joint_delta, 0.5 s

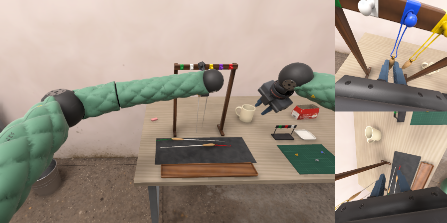R joints 50 77 -40 122 -114 82 114, 707 -491 286, 50 -5 -86, -84 -29 -47, 32. L joints 86 4 -87 87 -149 81 80, 890 -277 302, 83 -9 -56, -11 -99 0, 13. Torso joints 737. Camera 153 -20 665, 83 -11 -54, -13 -99 0

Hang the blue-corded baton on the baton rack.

R500500500499500500500500 L497500493502479494510487
